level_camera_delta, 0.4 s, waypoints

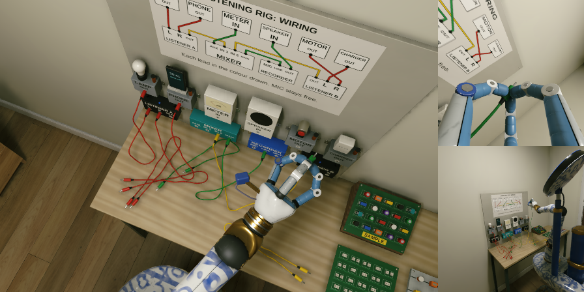R 195 692 251, 63 -37 68, 51 -46 -73, 7, tips 0 -13 132, 6 3 130, -12 6 132. Base. Camera 1282, 1 93 38, 100 -1 0

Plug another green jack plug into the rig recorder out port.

R506440515500499500493t500511491i499500501m513488486 B500500500
